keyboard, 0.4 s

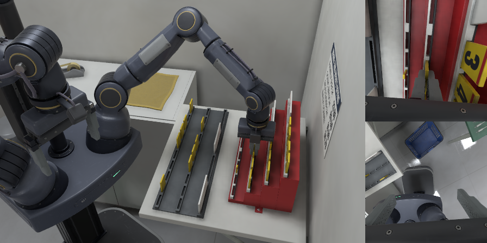R -251 502 496, 0 100 0, -64 0 -77, 110. L 188 868 824, 0 100 0, 97 0 -25, 4. Base. Camera 978, -4 66 75, 100 6 0

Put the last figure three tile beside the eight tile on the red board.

L> d1 z30
